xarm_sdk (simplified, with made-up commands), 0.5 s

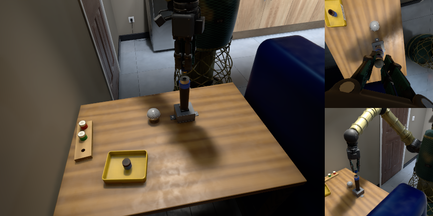R 768 -348 248, -1 0 -100, -87 50 1, 23. Camera 1285 -481 546, -73 7 -68, 16 99 -7
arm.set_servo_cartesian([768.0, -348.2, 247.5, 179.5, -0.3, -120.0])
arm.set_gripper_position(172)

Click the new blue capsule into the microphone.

arm.set_servo_cartesian([767.6, -348.7, 234.3, 179.5, -0.3, -120.0])
arm.set_gripper_position(121)
